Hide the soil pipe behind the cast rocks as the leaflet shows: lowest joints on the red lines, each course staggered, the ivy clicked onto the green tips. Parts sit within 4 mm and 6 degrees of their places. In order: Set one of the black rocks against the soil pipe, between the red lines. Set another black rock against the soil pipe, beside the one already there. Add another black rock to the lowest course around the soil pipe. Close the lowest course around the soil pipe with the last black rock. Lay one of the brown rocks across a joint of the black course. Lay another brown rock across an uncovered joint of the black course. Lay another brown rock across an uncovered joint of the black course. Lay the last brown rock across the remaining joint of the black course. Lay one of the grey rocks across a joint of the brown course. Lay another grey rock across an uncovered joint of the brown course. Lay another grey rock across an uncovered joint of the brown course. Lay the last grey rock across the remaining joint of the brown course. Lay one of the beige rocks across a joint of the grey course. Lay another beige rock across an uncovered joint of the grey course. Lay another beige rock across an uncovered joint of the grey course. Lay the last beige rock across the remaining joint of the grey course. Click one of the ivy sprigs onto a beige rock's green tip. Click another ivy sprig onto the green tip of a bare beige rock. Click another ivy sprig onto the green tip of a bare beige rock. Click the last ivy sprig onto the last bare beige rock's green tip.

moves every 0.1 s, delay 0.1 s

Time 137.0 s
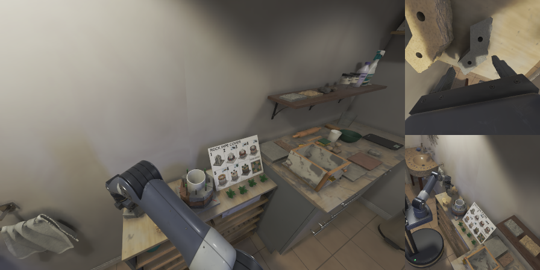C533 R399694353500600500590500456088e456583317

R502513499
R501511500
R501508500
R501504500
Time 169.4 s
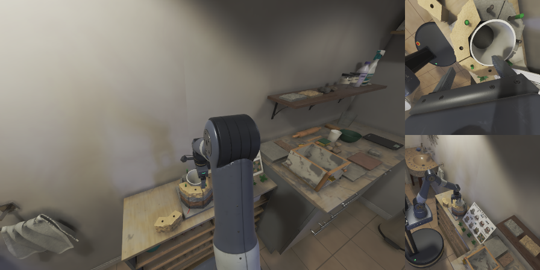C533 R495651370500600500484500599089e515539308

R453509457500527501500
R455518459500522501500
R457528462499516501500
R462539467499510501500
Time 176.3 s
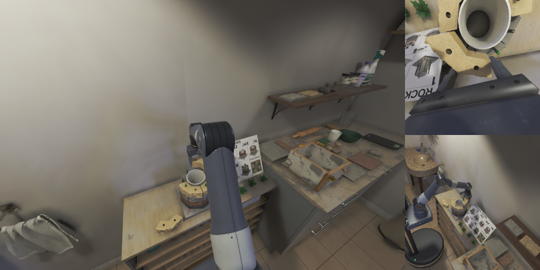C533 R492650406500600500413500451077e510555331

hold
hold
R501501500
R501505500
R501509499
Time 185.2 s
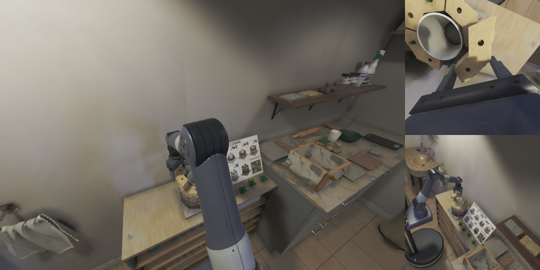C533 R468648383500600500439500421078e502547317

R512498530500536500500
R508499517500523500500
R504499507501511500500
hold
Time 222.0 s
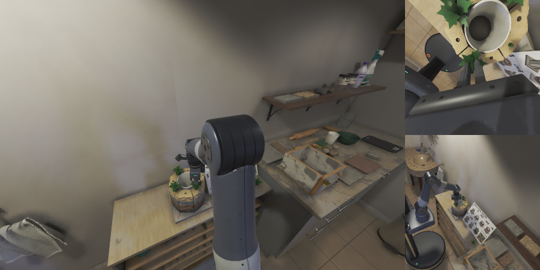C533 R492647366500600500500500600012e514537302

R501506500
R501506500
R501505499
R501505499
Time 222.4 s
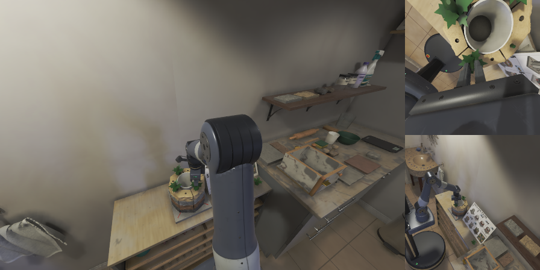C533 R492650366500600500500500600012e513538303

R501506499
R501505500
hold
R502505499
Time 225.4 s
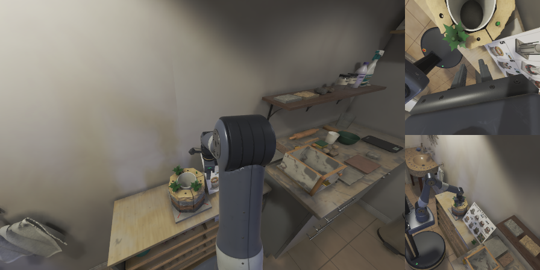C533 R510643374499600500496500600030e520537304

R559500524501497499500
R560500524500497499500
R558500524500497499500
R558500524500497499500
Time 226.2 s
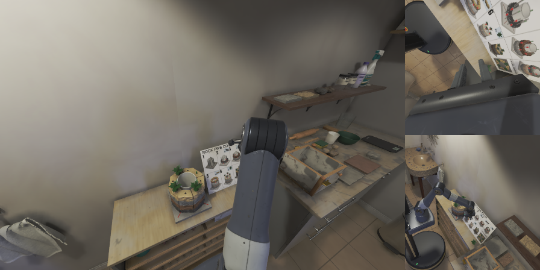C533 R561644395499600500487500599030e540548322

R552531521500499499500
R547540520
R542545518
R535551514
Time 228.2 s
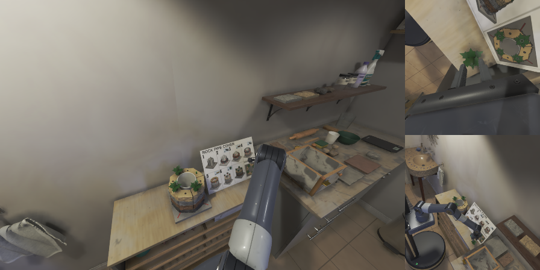C533 R596689410500600500485500599030e563587345

hold
hold
R500504498
R501509497
R501513497
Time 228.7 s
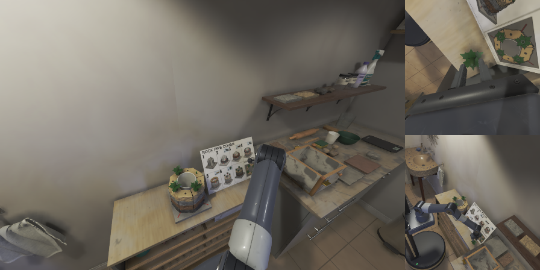C533 R596691410500600500485500599030e563587345

R500514499
R499511499
R499506499
R499502499
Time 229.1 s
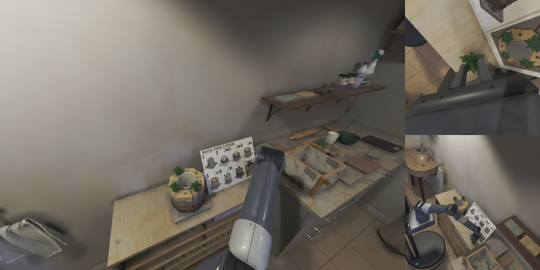C533 R596696409500600500485500599030e564590346

hold
hold
R500499499500500500470
hold
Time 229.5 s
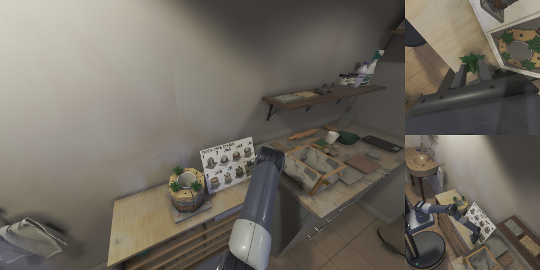C533 R596697409500600500485500599029e564591346

hold
hold
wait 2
R500498499
R500490499
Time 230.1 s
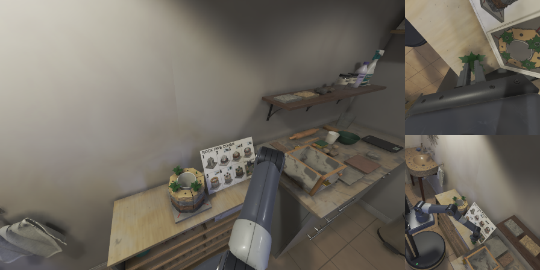C533 R596696409500600500485500599012e564591346

R499478499
R496460499500499500500
R491446498500498500500
R480440496500496500500
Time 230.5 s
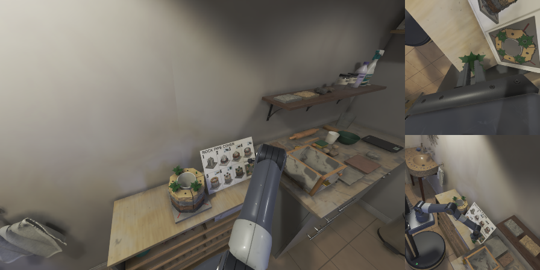C533 R596687409500600500484500599012e563585344

R468442494500494500500
R458445493500493500500
R453450492500493500500
R448455491499492500500
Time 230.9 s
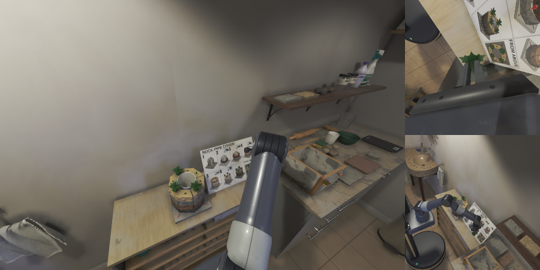C533 R584662407500600501477499597012e553566336

R445461491499491501500
R440472490500491501500
R436484490500490500500
R433493490499490500500
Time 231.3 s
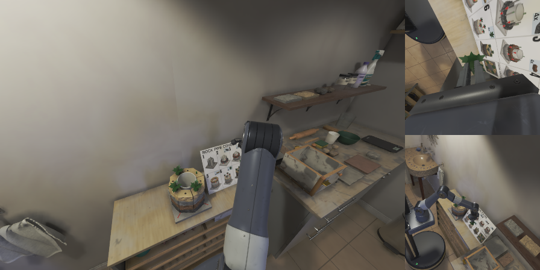C533 R560645404500600501464499593012e540553328

R433498490499490501500
R434500489500490501500
R435500489500490501500
R435499490500492501500
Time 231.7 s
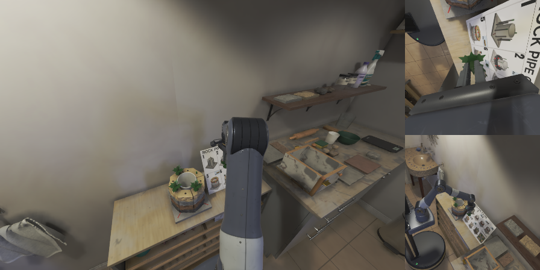C533 R531644399500600500450500587012e527547323

R436499490500495500500
R439499491500497500500
R445500491500499501500
R460500493
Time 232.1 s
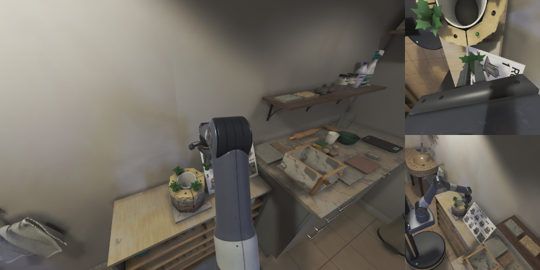C533 R503644395501600500443501582012e516546320

R477499496
R490500498
R498501499
R501501500
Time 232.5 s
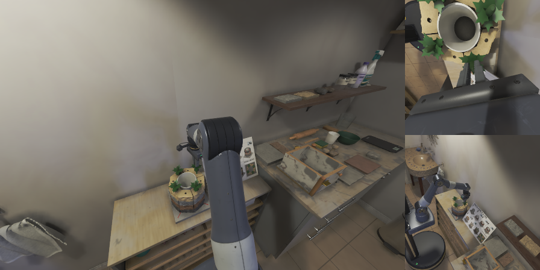C533 R490644393500600500443500582012e511546320

R501501500
hold
hold
hold
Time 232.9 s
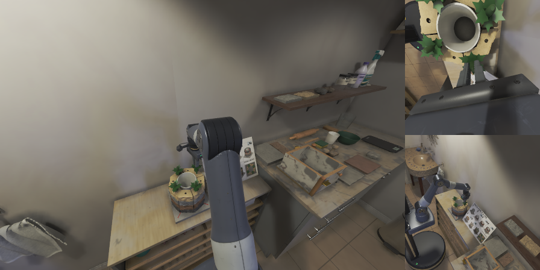C533 R490644393500600500443500582012e511547320

hold
hold
R502499499
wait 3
R501501500
R501502500
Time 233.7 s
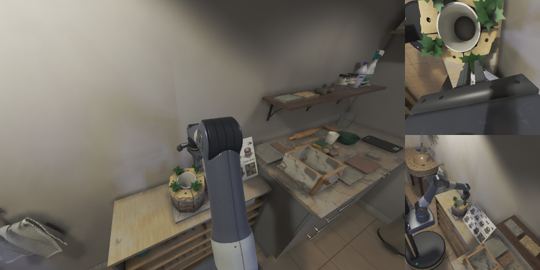C533 R491644393500600500443500582012e511546320

R501503499
R501504499
R501505499
R501505499
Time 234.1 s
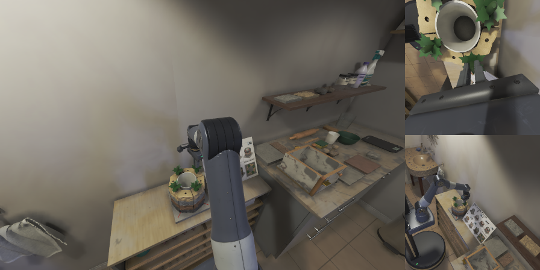C533 R491646393500600500443500582012e511547321

R500505499
R500505499
R501506499
R502506499
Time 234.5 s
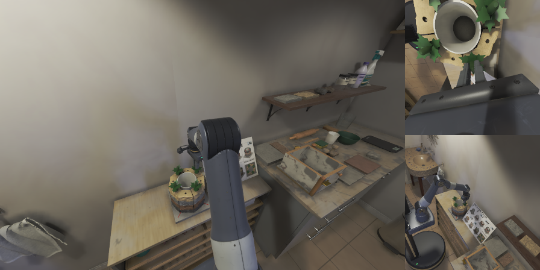C533 R491649393500600500443500582012e511547322

R502505499
R501505499
R501505499
R501504499
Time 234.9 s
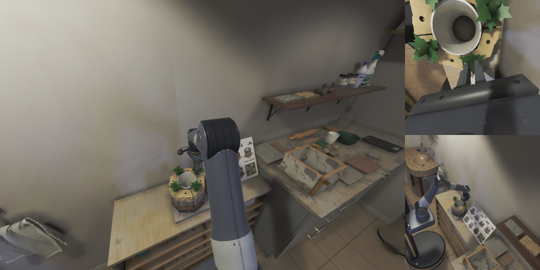C533 R491651393500600500443500582012e510548323

hold
R502503499
hold
hold
R502501499
R501499500
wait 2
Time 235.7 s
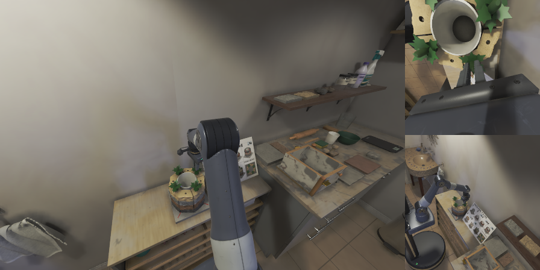C533 R490651393500600500443500582012e510549323

R501499499501500500518
hold
hold
hold
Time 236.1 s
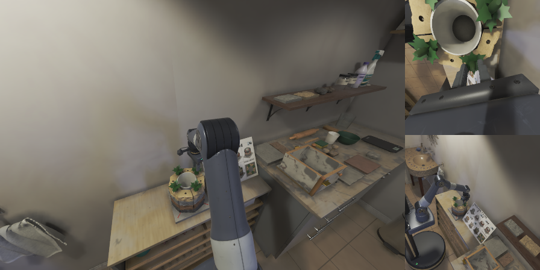C533 R490651393500600500443500582030e510548323

R501497500
R501489500
R501479499
R503465496
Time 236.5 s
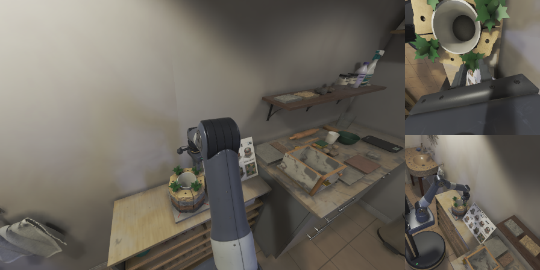C533 R491648393500600500443500582030e510548322

R508456493
R521464485
R534477476
R545490467
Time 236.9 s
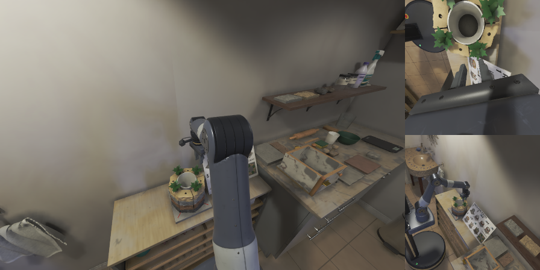C533 R497632389500600501443499582030e514542313

R552497461
R556500459
R554500461
R551500463
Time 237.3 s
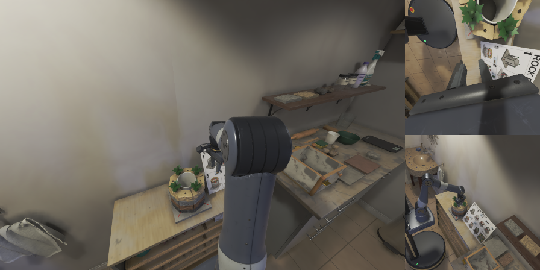C533 R519631373499600501443499582030e522535298

R546500467
R534500476499500499500
R521500485
R510500493
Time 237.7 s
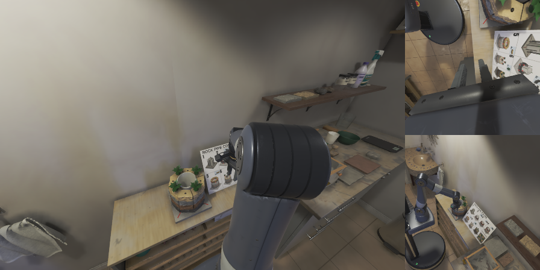C533 R537631360499600500443499582030e526532286

hold
hold
hold
hold
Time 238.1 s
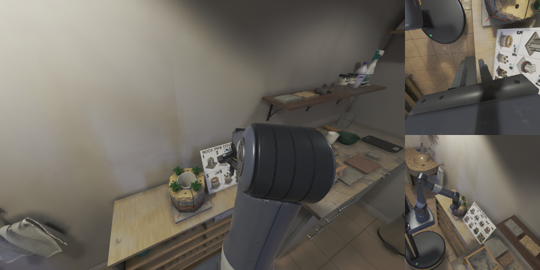C533 R538631359500600500443500582030e526532285

hold
R500501500
hold
R500500500
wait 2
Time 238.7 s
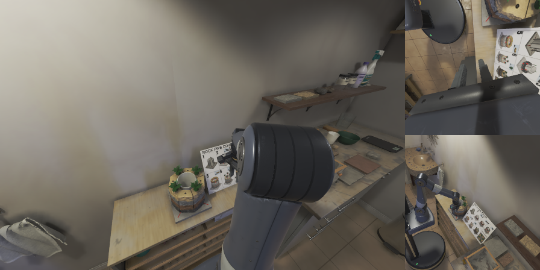C533 R538631359500600500443500582030e526532286

hold
hold
hold
hold
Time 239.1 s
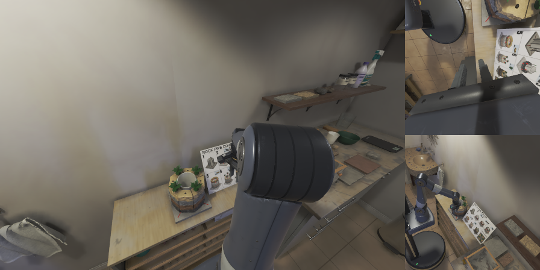C533 R538631360500600500443500582030e526532286

hold
hold
hold
hold
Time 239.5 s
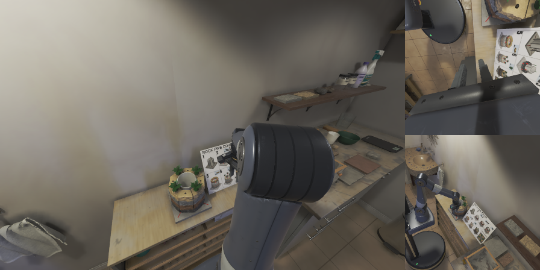C533 R538631360500600500443500582030e526532286

done
